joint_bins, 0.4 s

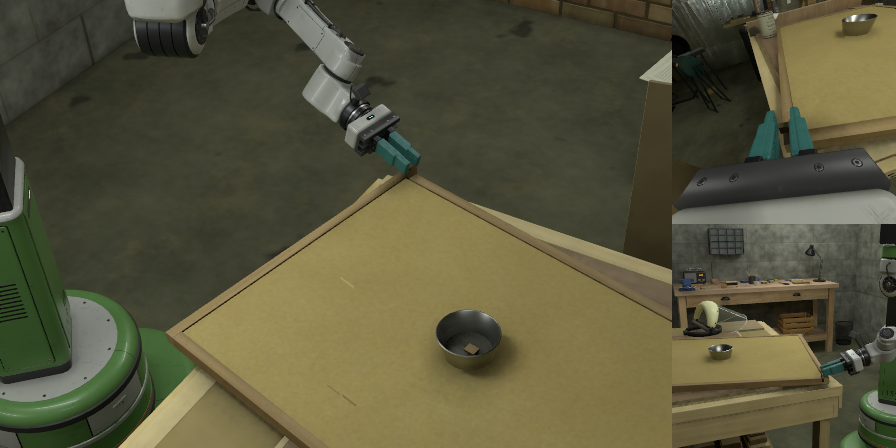R joints -66 78 113 134 -14 -18 126, 713 -168 61, 51 -80 -30, -84 -54 0, 18. Torso joints 417. Camera 352 -1715 1258, 11 76 -64, 98 -20 -8

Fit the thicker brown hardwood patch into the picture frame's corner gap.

112 107 134 123 148 148 132 33 128
